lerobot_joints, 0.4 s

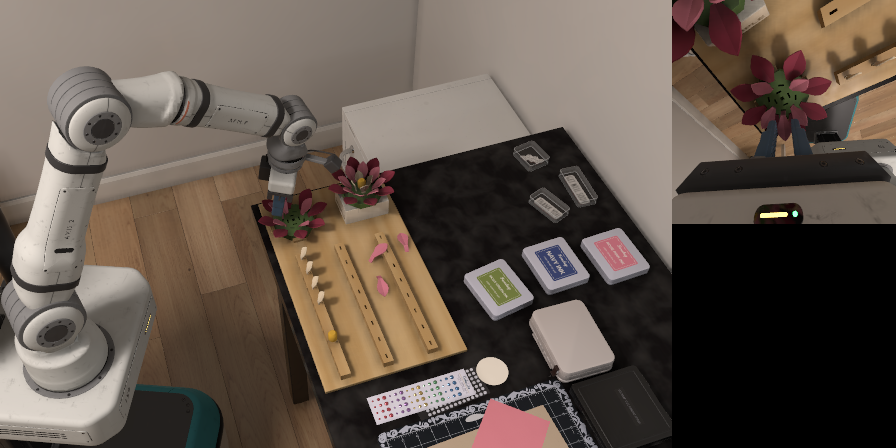R joints -38 20 105 7 62 -147, 415 303 66, -17 0 -98, 2 -100 0, 20. Torso joints 290. Base. Camera 642 -741 1258, -7 64 -76, 100 9 -2
{"j1.pos": -37.6, "j2.pos": 20.5, "j3.pos": 105.3, "j4.pos": 6.7, "j5.pos": 62.5, "j6.pos": -146.9, "grip.pos": 18, "t1.pos": 289.9, "forward.pos": 0.0, "left.pos": 0.0, "turn_left.pos": 0.0}

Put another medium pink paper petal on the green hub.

{"j1.pos": -36.8, "j2.pos": 20.6, "j3.pos": 105.6, "j4.pos": 8.3, "j5.pos": 62.2, "j6.pos": -146.9, "grip.pos": 16, "t1.pos": 289.9, "forward.pos": -0.2, "left.pos": 0.0, "turn_left.pos": 0.0}
